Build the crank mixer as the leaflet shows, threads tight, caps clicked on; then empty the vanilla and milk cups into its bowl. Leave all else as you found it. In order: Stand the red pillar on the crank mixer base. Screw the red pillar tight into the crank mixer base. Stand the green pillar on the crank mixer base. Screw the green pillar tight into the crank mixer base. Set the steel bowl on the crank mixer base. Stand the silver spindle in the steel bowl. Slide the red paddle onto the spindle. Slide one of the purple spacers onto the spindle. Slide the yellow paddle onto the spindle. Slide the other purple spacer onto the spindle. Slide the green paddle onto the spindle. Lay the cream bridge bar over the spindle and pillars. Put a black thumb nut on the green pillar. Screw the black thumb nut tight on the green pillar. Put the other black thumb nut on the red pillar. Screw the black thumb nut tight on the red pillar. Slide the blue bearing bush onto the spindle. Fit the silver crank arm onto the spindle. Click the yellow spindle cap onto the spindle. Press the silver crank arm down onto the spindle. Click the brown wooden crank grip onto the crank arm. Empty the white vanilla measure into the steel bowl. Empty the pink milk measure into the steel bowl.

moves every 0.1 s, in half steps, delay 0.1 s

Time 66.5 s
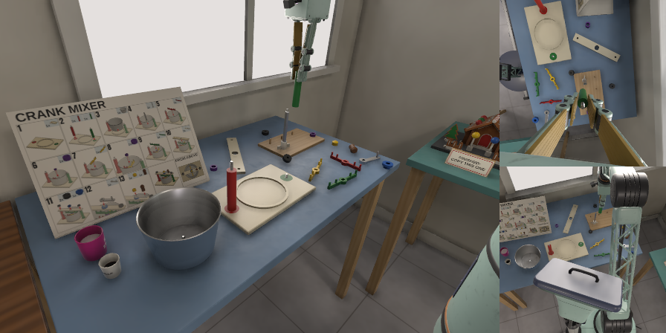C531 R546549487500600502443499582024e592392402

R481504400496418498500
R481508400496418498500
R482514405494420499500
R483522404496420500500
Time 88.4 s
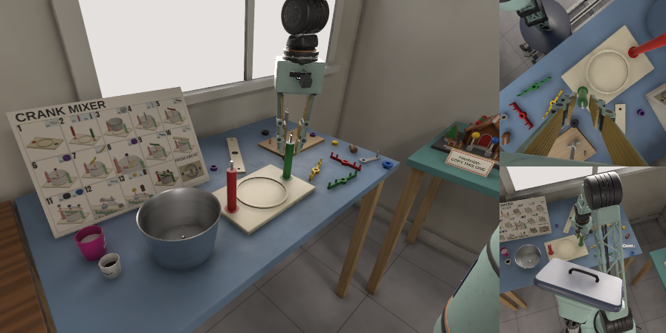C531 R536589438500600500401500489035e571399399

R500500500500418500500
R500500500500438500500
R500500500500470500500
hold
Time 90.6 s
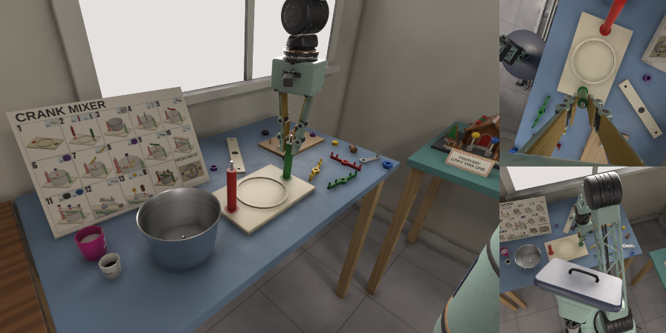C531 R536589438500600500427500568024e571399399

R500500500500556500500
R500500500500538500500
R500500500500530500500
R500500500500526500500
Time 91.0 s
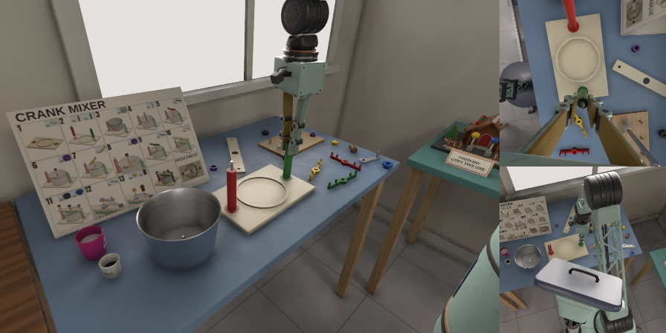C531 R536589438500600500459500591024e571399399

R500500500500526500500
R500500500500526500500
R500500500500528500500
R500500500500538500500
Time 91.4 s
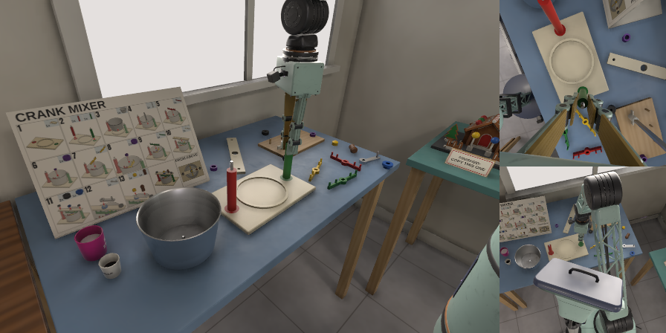C531 R536589438500600500475501597024e571399399

R500500500500558500500
R500500500500574500500
R500500500500580500500
R500500500500582500500
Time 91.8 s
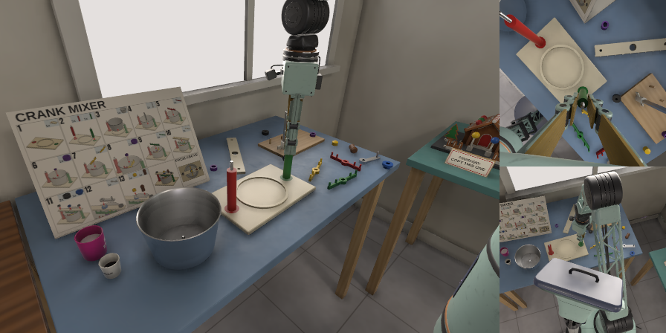C531 R536589438500600500515500599024e571399399

R500500500500582500500
R500500500500580500500
R500500500500580500500
R500500500500582500500
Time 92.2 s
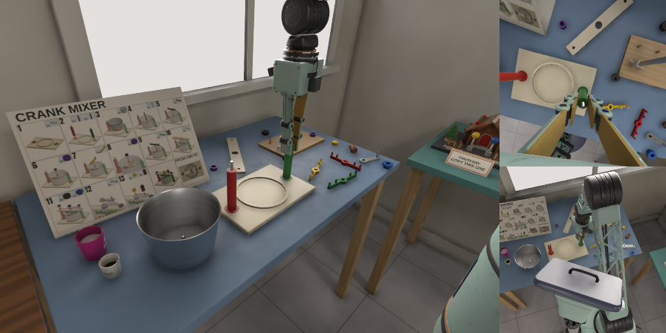C531 R536589438500600500569500572024e571399399

R500500500500582500500
R500500500500582500500
R500500500500582500500
R500500500500580500500
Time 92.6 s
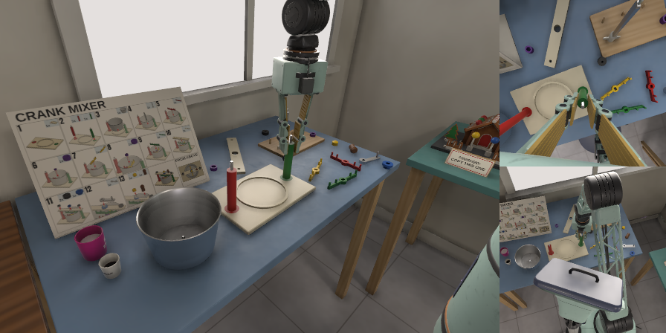C531 R536590438500600500599500512024e571399399

R500500500500580500500
R500500500500582500500
R500500500500582500500
R500500500500580500500
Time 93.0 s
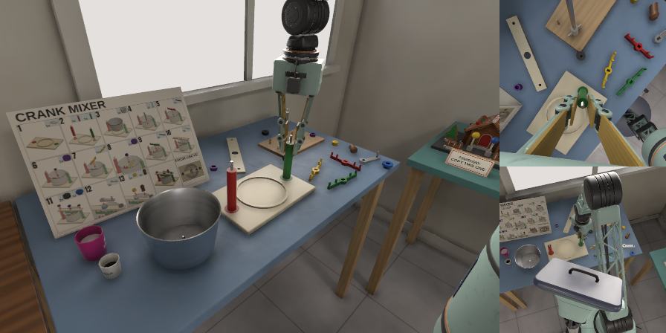C531 R536590438500600500592500460024e571399399

R500500500498580501500
R500500500498582501500
R500500500500582500500
R500500500500580500500
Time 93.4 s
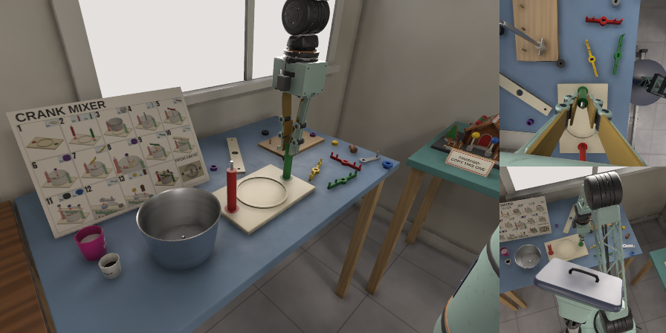C531 R536590438500600500545500411024e571399399

R500500500500566500500
R500500500500546500500
R500500500500532500500
R500500500500528500500
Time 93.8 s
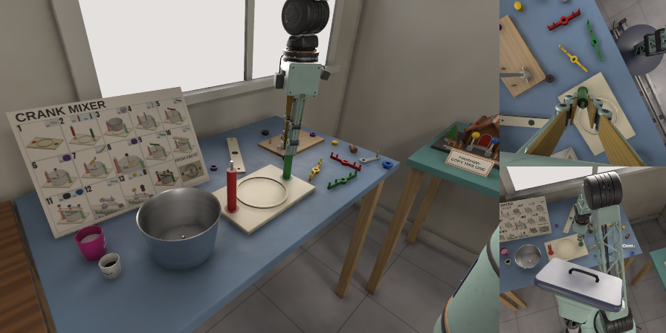C531 R536590438500600500504500400024e571399399

R500500500500528500500
R500500500500526500500
R500500500500526500500
R500500500500530500500
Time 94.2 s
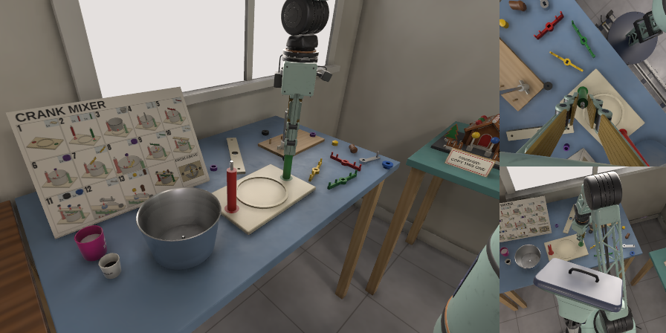C531 R536590438500600500483500401024e571399399

R500500500500548500500
R500500500500568500500
R500500500500566500500
R500500500500536500500
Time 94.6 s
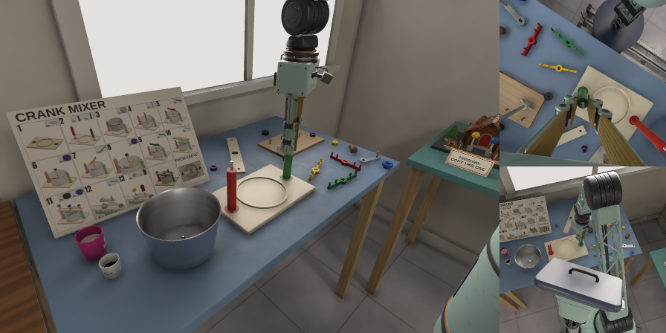C531 R536590438500600500446500416024e571399399

R500500500500510500500
hold
hold
R500500500500500500511
hold
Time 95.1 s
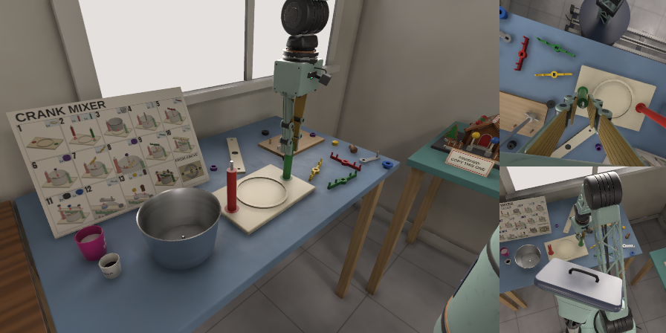C531 R536590438500600500438500421024e571399399

hold
hold
hold
hold
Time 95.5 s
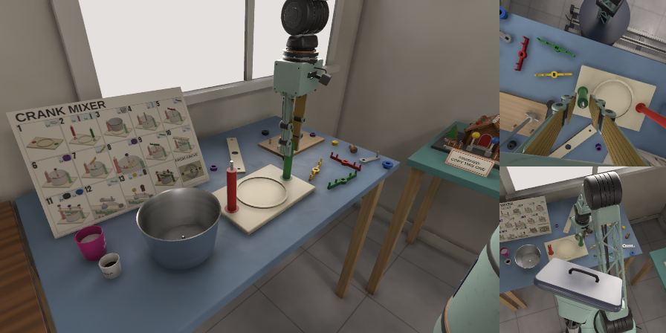C531 R536590438500600500438500421035e571399399

R500500500500488500500
R500500500500456500500
R500500500500430500500
R500500500500420500500
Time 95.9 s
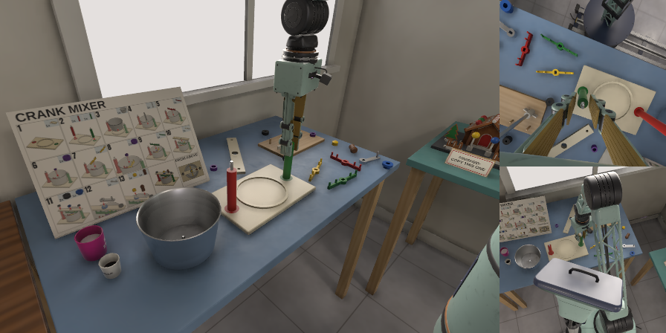C531 R536590438500600500456500410035e571399399

R500500500500418500500
R500500500500418500500
R500500500500418500500
R500500500500418500500
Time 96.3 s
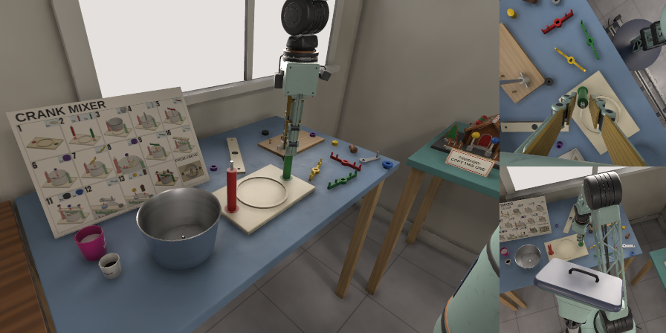C531 R536590438500600500508500400035e571399399

R500500500500420500500
R500500500500420500500
R500500500500418500500
R500500500500418500500
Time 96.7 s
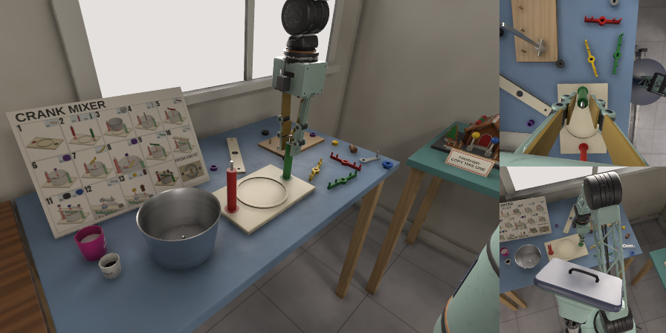C531 R536590438500600500569500428035e571399399

R500500500500420500500
R500500500500420500500
R500500500500420500500
R500500500500420500500
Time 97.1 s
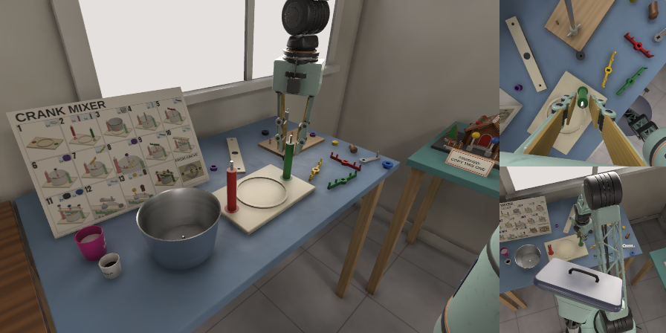C531 R536590438500600500598500481035e571399399

R500500500499418498500
R500500500499418498500
R498500501500420500500
R500500500500420500500
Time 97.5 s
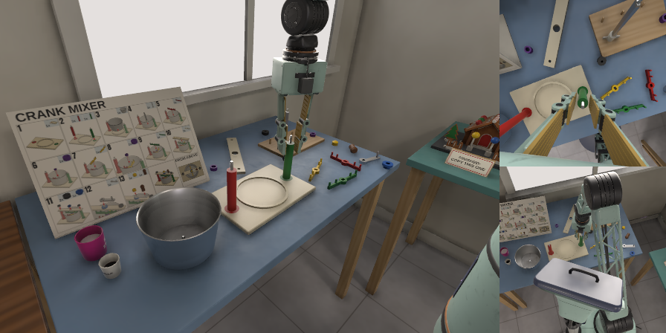C531 R536590438500600500592500540035e571399399

R500500500500418500500
R500500500500418500500
R500500500500420500500
R500500500500420500500
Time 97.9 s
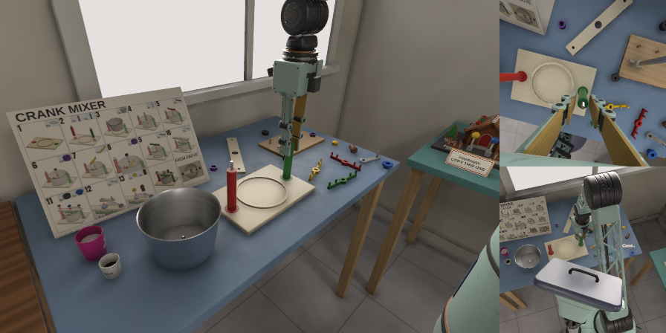C531 R536590438500600500552500585035e571399399

R500500500500420500500
R500500500500418500500
R500500500500418500500
R500500500500418500500
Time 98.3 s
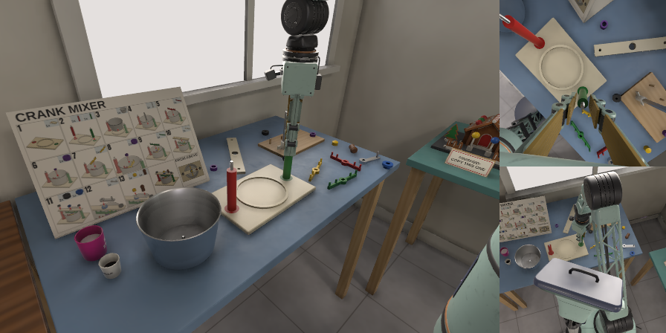C531 R536590438500600500494500600035e570399399

R500500500500420500500
R500500500500420500500
R500500500500420500500
R500500500500418500500
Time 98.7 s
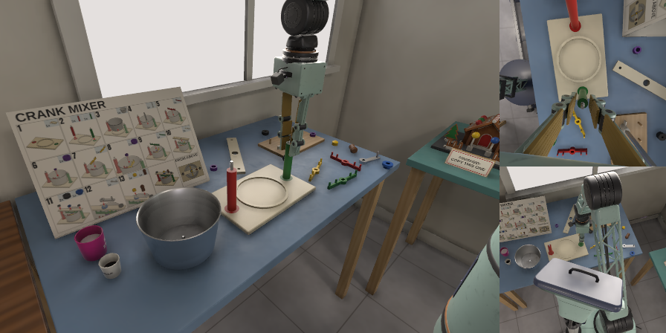C531 R536590438500600500444500583035e570399399

R500500500500418500500
R500500500500418500500
R500500500500420500500
R500500500500420500500
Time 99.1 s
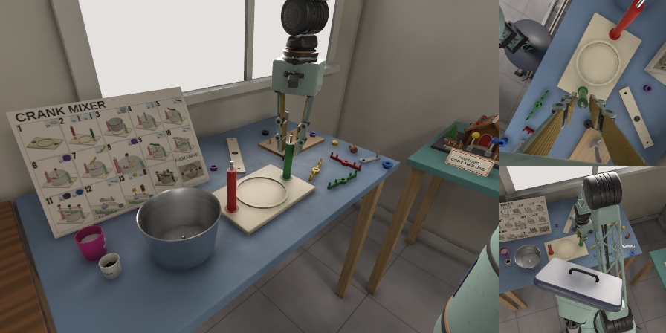C531 R536590438500600500404500528035e570399399

R500500500500420500500
R500500500500418500500
R500500500500418500500
R500500500500432500500
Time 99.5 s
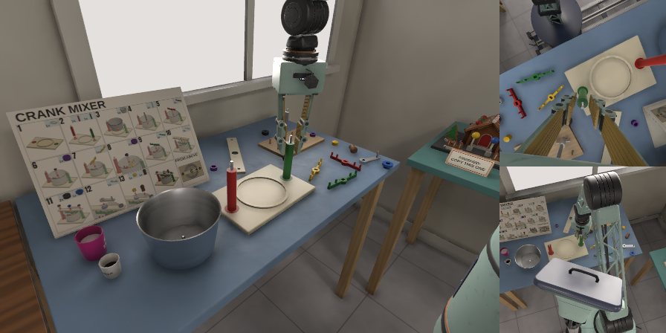C531 R536590438500600500405500469035e570399399

R500500500500464500500
R500500500500490500500
hold
R500500500500500500478
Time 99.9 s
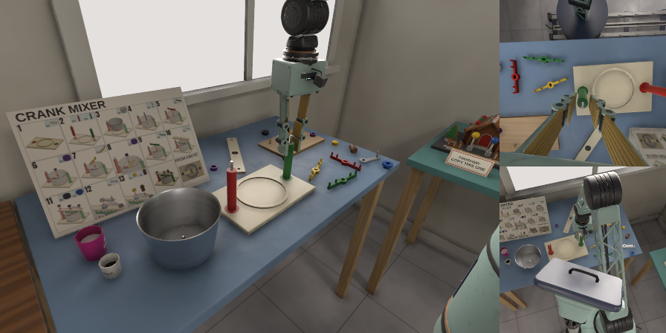C531 R536590438500600500415500447035e570399399

hold
hold
hold
hold
hold
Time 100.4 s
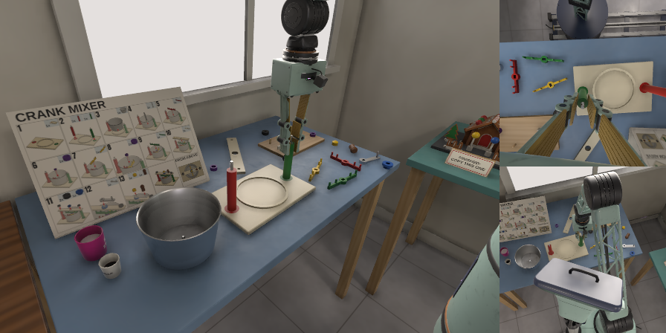C531 R536590438500600500415500447024e570399399

R500500500498514501500
R500500500498544501500
R500500500500570500500
R500500500500580500500
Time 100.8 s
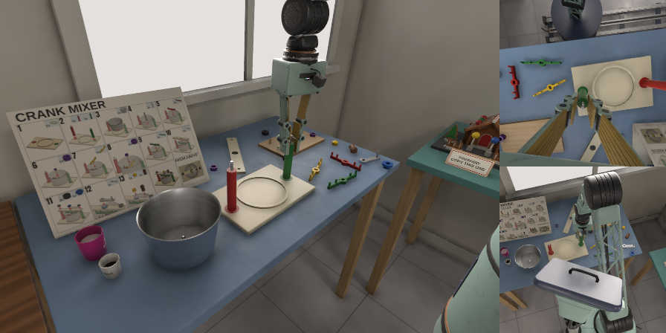C531 R536590438500600500409500460024e571399399

R500500500500582500500
R500500500500582500500
R500500500500580500500
R500500500500580500500
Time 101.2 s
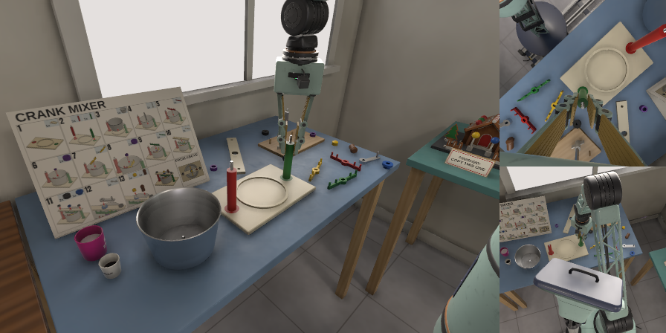C531 R536590438500600500404500526024e571399399

R500500500500582500500
R500500500500582500500
R500500500500580500500
R500500500500580500500
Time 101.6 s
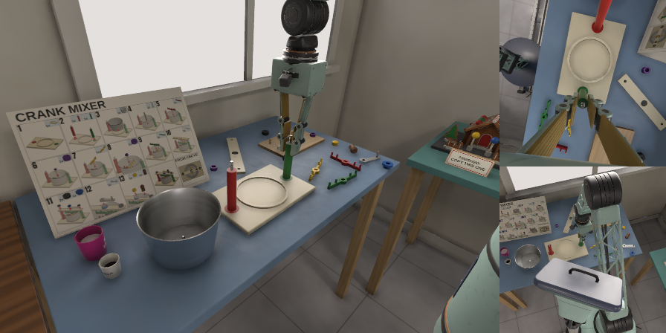C531 R536590438500600500436500577024e570399399

R500500500500580500500
R500500500500582500500
R500500500500582500500
R500500500500580500500
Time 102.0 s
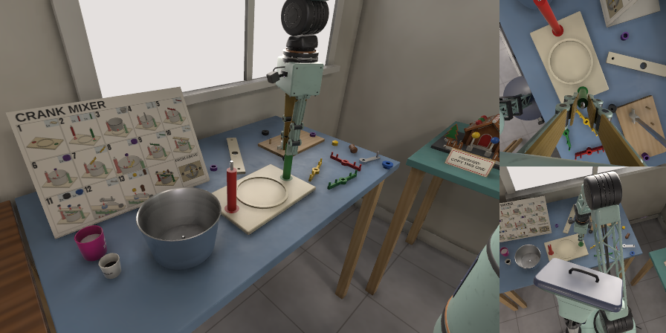C531 R536590438500600500491500600024e571399400

R500500500500580500500
R500500500500582500500
R500500500500582500500
R500500500500580500500
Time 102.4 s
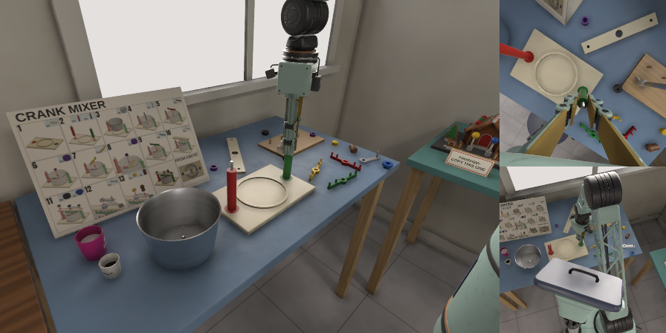C531 R536590438500600500550500587024e570399400

R500500500500580500500
R500500500500582500500
R500500500500582500500
R500500500500580500500
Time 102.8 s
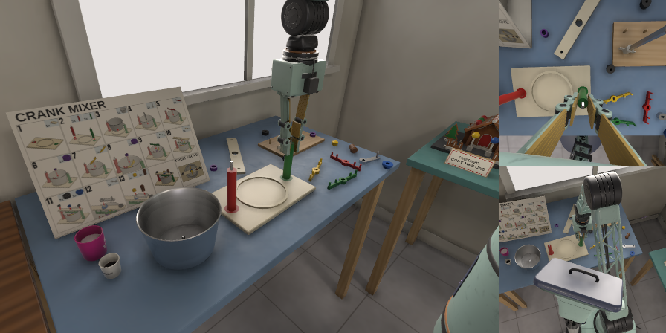C531 R536590438500600500590500543024e571399400

R500500500500580500500
R500500500500582500500
R500500500500582500500
R500500500500580500500
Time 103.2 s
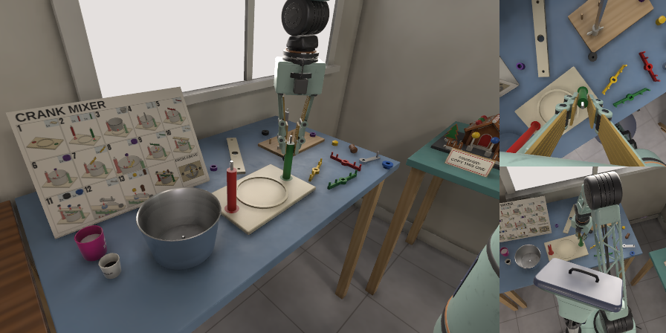C531 R536590438500600500599500484024e571399400

R500500500500582500500
R500500500500582500500
R500500500500582500500
R500500500500580500500
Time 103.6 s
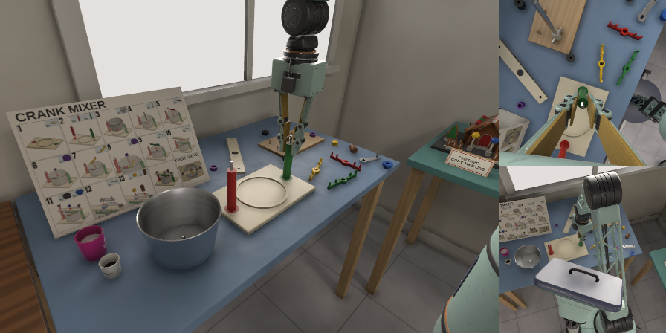C531 R536590438500600500571500430024e571399399

R500500500500580500500
R500500500500582500500
R500500500500582500500
R500500500500580500500
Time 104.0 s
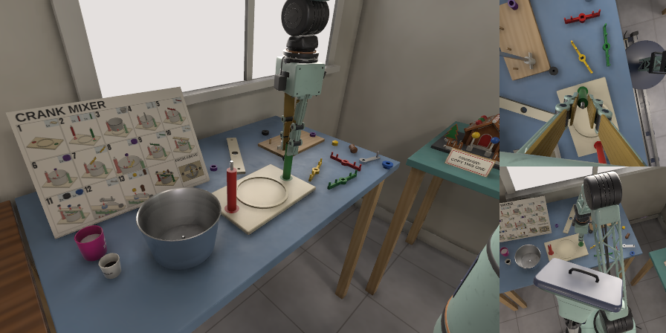C531 R536590438500600500526500403024e570399399

R500500500500580500500
R500500500500580500500
R500500500500582500500
R500500500500568500500
